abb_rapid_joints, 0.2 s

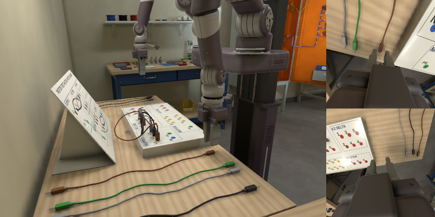R joints 19 36 -5 130 0 18 -20, 372 -298 1034, 1 0 -100, 1 -100 0, 30. L joints 25 49 27 121 3 -16 -20, 277 293 876, -1 1 -100, 12 -99 -1, 24. Torso joints 835. Base. Camera 635 876 1210, -29 -90 -31, -95 32 -3
T_ROB_R: MoveAbsJ [19.4,36.2,-4.5,129.6,0.3,18.1,-20.0], vmax, fine, tool0;
T_ROB_R: g_MoveTo 29.7;
T_ROB_L: MoveAbsJ [25.1,48.8,26.7,120.6,2.5,-16.1,-20.4], vmax, fine, tool0;
T_ROB_L: g_MoveTo 23.7;
Set_torso [835.0];
Set_base [0.0,0.0,0.0];

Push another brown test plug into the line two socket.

T_ROB_L: MoveAbsJ [26.4,51.8,28.8,119.1,1.2,-19.7,-22.2], vmax, fine, tool0;
Set_base [0.1,-0.1,0.0];
